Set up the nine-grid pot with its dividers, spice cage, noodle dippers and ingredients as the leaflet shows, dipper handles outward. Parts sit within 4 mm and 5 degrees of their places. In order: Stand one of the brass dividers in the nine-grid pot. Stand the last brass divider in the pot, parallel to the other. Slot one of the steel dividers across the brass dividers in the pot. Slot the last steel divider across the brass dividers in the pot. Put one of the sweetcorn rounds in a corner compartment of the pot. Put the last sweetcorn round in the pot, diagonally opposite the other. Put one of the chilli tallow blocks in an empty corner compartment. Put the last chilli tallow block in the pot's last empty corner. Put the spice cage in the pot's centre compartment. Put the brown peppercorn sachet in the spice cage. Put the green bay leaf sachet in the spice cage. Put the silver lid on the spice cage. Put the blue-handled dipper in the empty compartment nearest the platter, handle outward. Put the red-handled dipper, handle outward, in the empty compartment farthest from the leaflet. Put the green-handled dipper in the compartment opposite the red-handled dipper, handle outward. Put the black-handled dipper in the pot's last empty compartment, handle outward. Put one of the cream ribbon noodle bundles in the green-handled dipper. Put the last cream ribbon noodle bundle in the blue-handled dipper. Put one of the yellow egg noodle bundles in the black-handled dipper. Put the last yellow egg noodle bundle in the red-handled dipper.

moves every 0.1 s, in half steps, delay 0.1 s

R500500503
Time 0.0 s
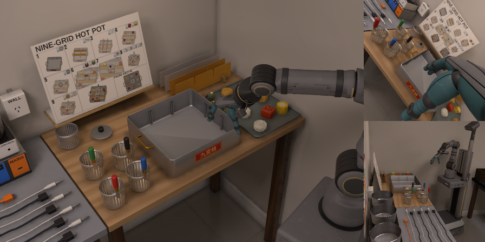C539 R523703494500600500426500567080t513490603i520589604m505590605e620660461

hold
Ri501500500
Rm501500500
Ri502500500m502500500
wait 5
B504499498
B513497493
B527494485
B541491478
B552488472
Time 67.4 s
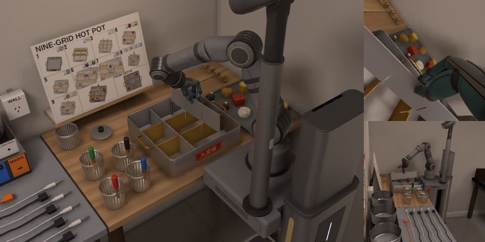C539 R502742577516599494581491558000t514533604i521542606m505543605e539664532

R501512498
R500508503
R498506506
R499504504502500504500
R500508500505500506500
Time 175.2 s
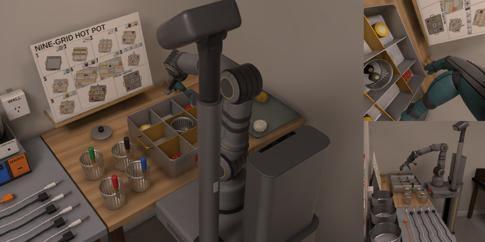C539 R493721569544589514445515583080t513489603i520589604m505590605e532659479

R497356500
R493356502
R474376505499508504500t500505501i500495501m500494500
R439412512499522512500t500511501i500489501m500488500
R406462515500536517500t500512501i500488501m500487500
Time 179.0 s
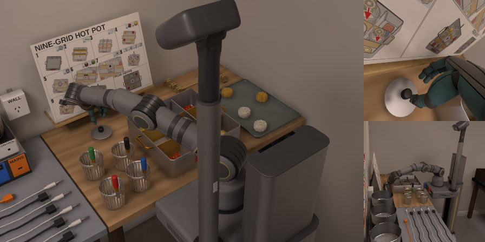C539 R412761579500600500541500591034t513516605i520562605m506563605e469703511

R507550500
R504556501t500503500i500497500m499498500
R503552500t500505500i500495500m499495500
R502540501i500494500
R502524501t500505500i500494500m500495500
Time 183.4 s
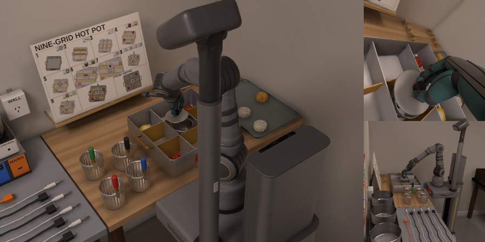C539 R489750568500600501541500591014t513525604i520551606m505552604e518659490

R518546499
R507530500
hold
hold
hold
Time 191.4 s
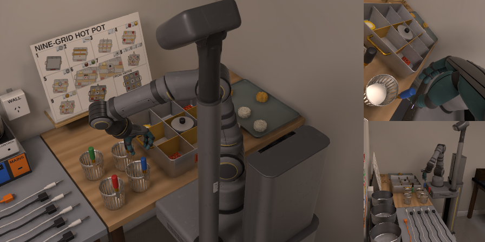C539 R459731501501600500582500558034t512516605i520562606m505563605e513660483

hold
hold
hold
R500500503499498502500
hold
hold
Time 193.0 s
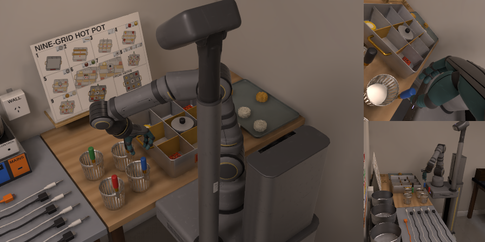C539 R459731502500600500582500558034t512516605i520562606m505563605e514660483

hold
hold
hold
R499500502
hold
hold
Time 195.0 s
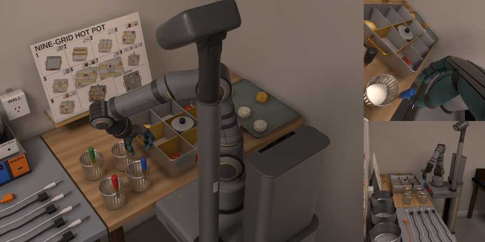C539 R459731502500600500582500558034t512516605i520562606m505563605e514660482

R500500503
hold
hold
hold
hold
R500500500
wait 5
R500500503503498500500
hold
hold
R502498501500500500500
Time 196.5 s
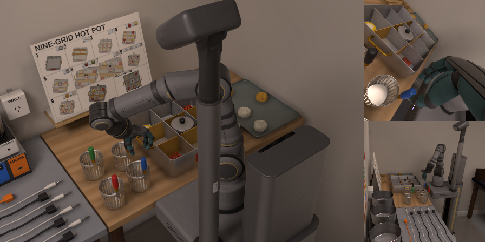C539 R459731502500600501581499559034t512516605i520562606m505563605e514660482

hold
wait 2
R500500503
R502500504497502500500
hold
hold
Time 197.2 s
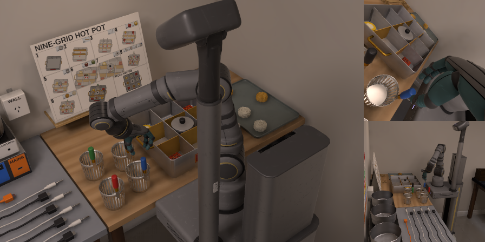C539 R459731502500600500582500558034t512516605i520562606m505563605e514660482

R500500503500500500500
hold
hold
hold
R500498500
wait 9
R502500501
hold
hold
R502480501
R500458503
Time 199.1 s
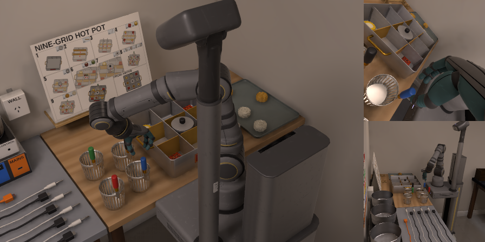C539 R459731501500600500582500558034t512516605i520562606m505563605e514660482

R500432503
R500418503
R500420503
R502434501
R502458501
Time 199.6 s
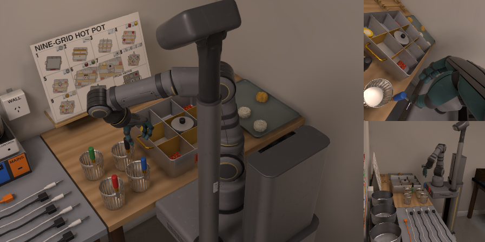C539 R459718501500600500581500558034t512516605i520562606m505563605e517659482

hold
hold
R500498503
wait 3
R500500503499498502500
R499502504497498500500
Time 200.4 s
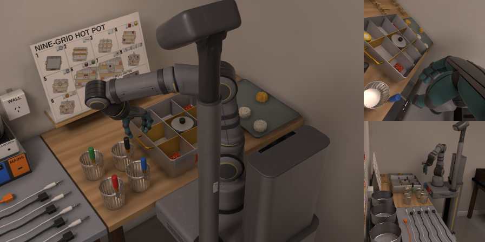C539 R459714501500600500581500558034t512516605i520562606m505563605e517659482

R497504508492494501500
R490508513485488504500
R484512521476478505500
R477514530468468509500
R470516540462460511500
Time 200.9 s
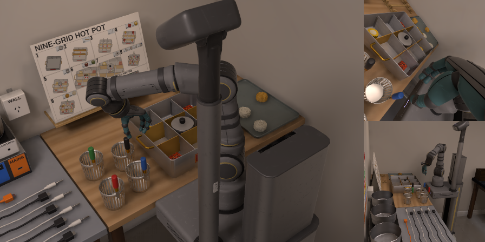C539 R457716503498599489575509566034t512516605i520562606m505563605e518659483

R467516550458450516500
R464514561459442522500
R465508574462434527500
R467502588472428531500
R470496600481422536500
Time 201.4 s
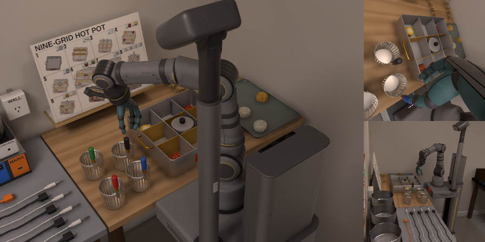C539 R450718514496592461542537583034t512516605i520562606m505563605e518659484

R478490613492420537500
R489482624505420536500
R500478633516422535500
R511472638527426530500
R523470640536432525500
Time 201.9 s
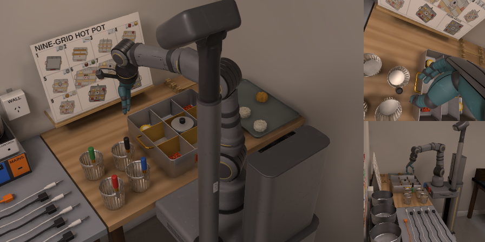C539 R447715538497592460484539591034t512516605i520562606m505563605e519659486

R532466637542440517500
R541466628546448512500
R545468616545456506500
R544472598542464504500
R540476580536474499500e501500496
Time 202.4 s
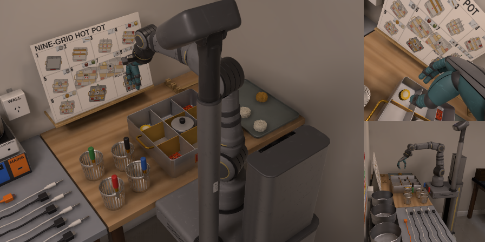C539 R455709563498599487449510585034t512516605i520562606m505563605e520659488

R533480560527482498500
R523486540520490497500
R514492525511494498500
hold
hold
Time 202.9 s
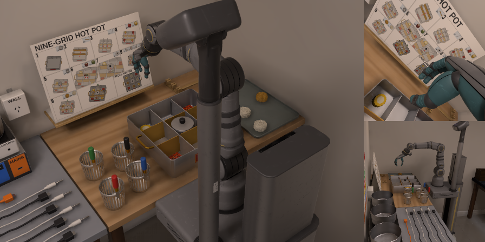C539 R459706572500600500442500581034t512516605i520562606m505563605e520659487

hold
hold
B500495500
B499482500
B498467500
B498459500
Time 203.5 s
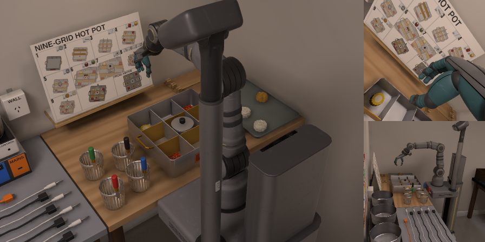C539 R464706575500600500442500582034t512516605i520562606m505563605e526659491

B499463501
B500478501
hold
hold
hold
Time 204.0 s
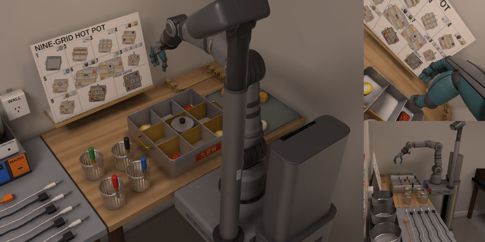C539 R472706581500600500442500581034t512516605i520562606m505563605e534659496

hold
R499506482500514500500
R492514457500530500500
R486524422500550500500
R483530400500566500500
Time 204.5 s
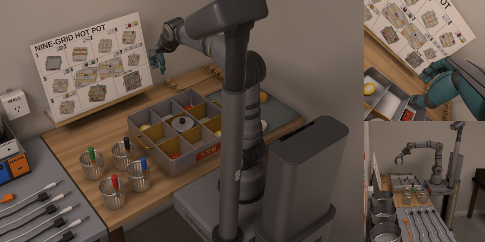C539 R472708575500600500453500588034t512516605i520562606m505563605e536659493

R481536386500576500500
R480538380500582500500
R480538380500584500500
R481538378500586500500
R480538377501586498500
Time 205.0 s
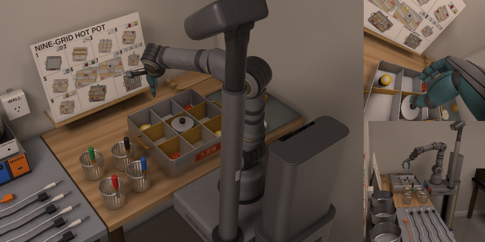C539 R468716551500600500505500600034t512516605i520562606m505563605e537659486

R481538376500586500500
R479538374500586500500
R481538376500586500500
R479538374498586499500
R479540374498586499500
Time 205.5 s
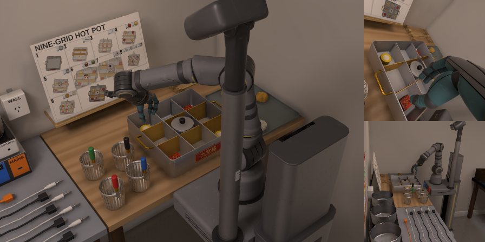C539 R464723527499600501559499580034t512516605i520562606m505563605e527660494

R480540377496584499500
R482538384497580498500
R486532402497566498500
R489524424497552498500
R494514455497532500500
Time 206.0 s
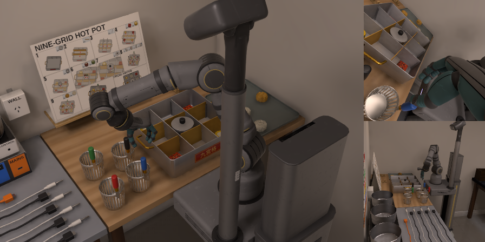C539 R460730505500600501591499542034t512516605i520562606m505563605e513665501

R497506478
hold
hold
hold
hold
R500500503498488499500
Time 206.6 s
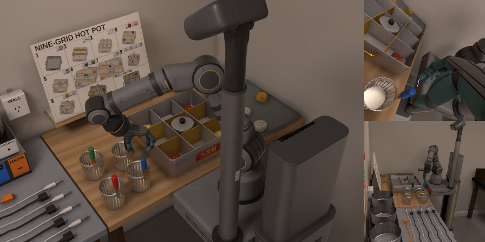C539 R459731502500600501594500535034t512516605i520562606m505563605e511665501

R500500503498472499500
R502500501500452500500
R502498501500436500500
R500498500500426500500
R500498500500422500500
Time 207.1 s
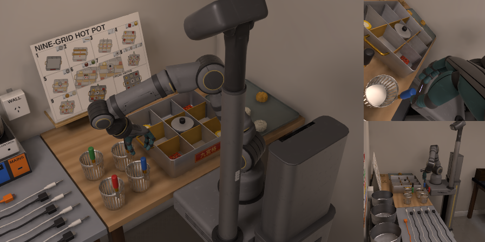C539 R459731502500600500578500562034t512516605i520562606m505563605e514663499

R500498500500420500500
R502498501500418500500
R502498501500418500500
R502500501500418500500
R500498500500422500500
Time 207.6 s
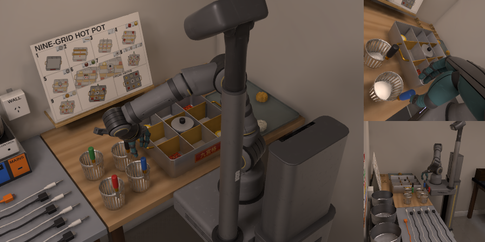C539 R459731501500600500533500594034t512516605i520562606m505563605e526660491

R502498501500426500500
R500498503500438500500
R500498503500452500500
R500500503500472500500
R500500503500486500500
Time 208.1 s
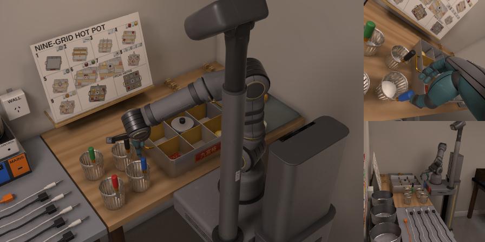C539 R459731501501600500493500600034t512516605i520562606m505563605e538659484

hold
hold
hold
R507514500499500502500
R513532500
R513548500
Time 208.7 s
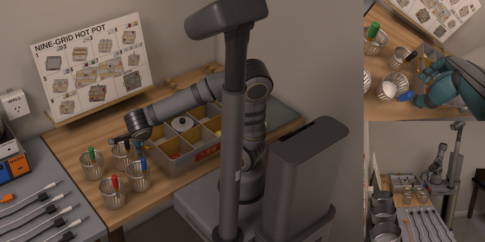C539 R460732501500600500491500600034t512516605i520562606m505563605e539659483

R510556500t500504500i500496500m500497500
R504552501t500506500i500493499m500495500
R502542501
R500526503t500505500i500494500m500495500
Rt500505500i500496500m500495500
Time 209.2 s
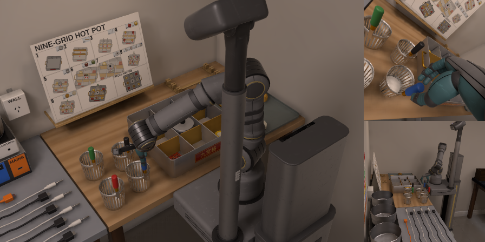C539 R461742501500600500491500600024t512521605i520556605m505559605e535659485

Ri500496500m500495500
Rt500504500i500495500m500495500
Rt500505500i500495500m500495500
Rt501500500i500495500m500495500
Ri500500499m500495500
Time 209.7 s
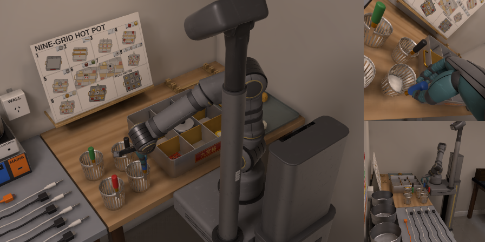C539 R461743501500600500491500600013t512525605i520550606m505552605e535659485

Rt501506498i500497499m500499499
Rt501513496i499496498m500498498
hold
Rt500510498
Rt500509498
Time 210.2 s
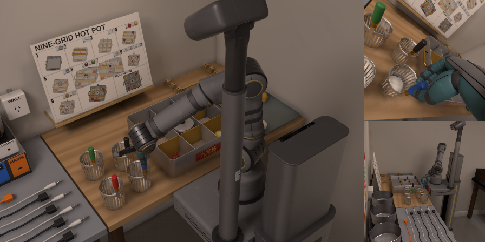C539 R461743501500600500491500600011t513526604i520550605m506551605e535659485

Rm499496499
Rt501510497
hold
Ri499495499m500496498
hold
Rt501510497m500495498
Ri499494498
Rt501511497
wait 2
R502474504
